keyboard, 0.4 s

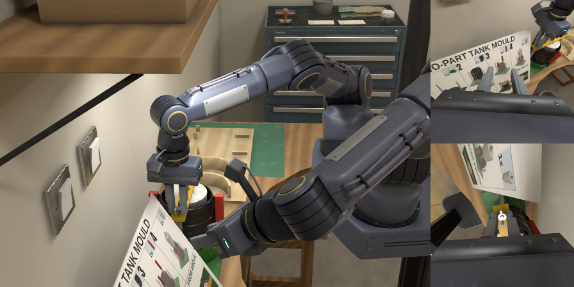R -105 660 991, 0 100 0, -97 0 23, 16. L -32 534 714, -63 57 52, 63 0 77, 34. Base. Camera 1662, -2 45 89, 100 3 0

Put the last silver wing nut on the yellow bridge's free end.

R> e6 x16
